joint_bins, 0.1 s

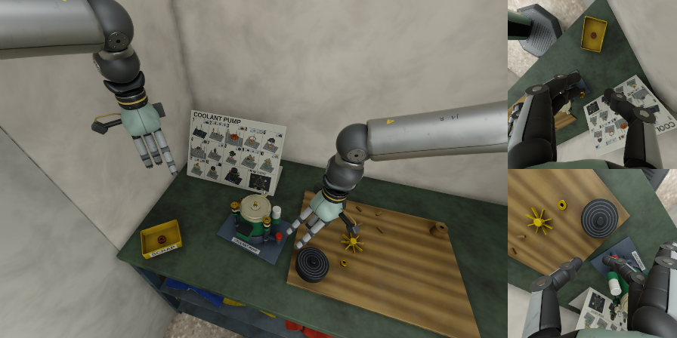R joints 108 37 -126 113 -61 4 44, 479 -201 1035, 0 2 -100, -47 88 1, 30, tips 0 -24 145, 23 99 132, 0 23 147, -23 99 132. L joints 126 31 -126 88 -75 31 -10, 588 250 1225, 0 0 -100, 87 49 0, 35, tips 0 27 145, 23 -26 146, 0 -26 146, -23 -103 129. Torso joints 889. Base. Head -1 45. Camera 138 -1 1618, 70 -1 -71, -2 -100 0

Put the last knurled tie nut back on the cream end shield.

120 139 132 128 124 123 84 60 128 128 128 128 128 128 128 128 128 128 128 128 128 128 128 128 128 128 128 71 128 128 128 128 128 128 128 128 128 128 128 128 128 128 128 128 128 128
